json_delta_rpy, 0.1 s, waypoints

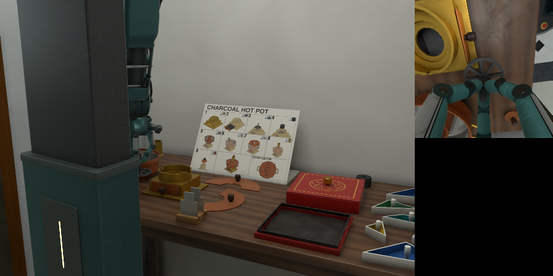R 381 317 135, 0 1 -100, -86 51 0, 5, tips 0 -11 151, 9 5 150, -9 5 150. Base. Camera -645 -680 542, 80 55 -23, 57 -82 0

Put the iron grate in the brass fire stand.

{"arm": {"position": {"x": 79.8, "y": -43.3, "z": 15.3}, "rotation": {"roll": -0.8, "pitch": -0.1, "yaw": -0.4}, "grip": 0.00, "thumb": {"thumb_x": 0.0, "thumb_y": 11.8, "thumb_z": -6.2}, "index": {"index_x": -14.0, "index_y": -9.0, "index_z": -9.0}, "middle": {"middle_x": 14.0, "middle_y": -8.0, "middle_z": -9.0}}}
